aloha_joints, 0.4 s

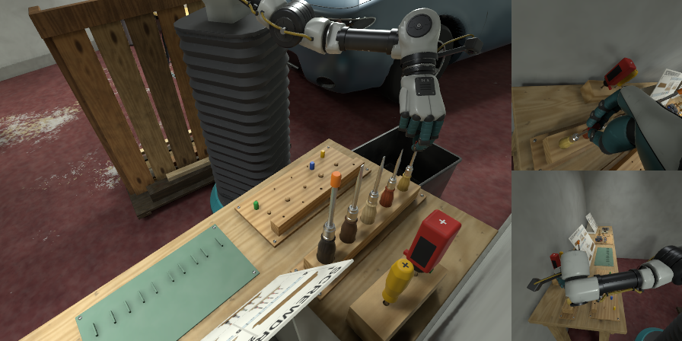R joints 54 0 38 -38 -75 70, 664 -331 181, 4 -7 -100, 42 -91 8, 0, tips 14 39 123, 23 52 125, 6 56 125, -10 43 56, -22 42 51. Torso joints 432. Base. Camera 654 -923 598, -43 60 -68, 85 51 -9
[0.949, -0.003, 0.668, -0.672, -1.316, 1.220, 0.00, 0.014, 0.039, 0.123, 0.023, 0.052, 0.125, 0.006, 0.056, 0.125, -0.010, 0.043, 0.056, -0.022, 0.042, 0.051, 0.432, 0.000, 0.000, 0.000]

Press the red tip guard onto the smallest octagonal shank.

[0.951, -0.004, 0.699, -0.659, -1.353, 1.192, 0.00, 0.015, 0.052, 0.119, 0.022, 0.047, 0.123, 0.005, 0.046, 0.120, -0.010, 0.043, 0.056, -0.021, 0.042, 0.051, 0.431, 0.000, 0.000, 0.000]
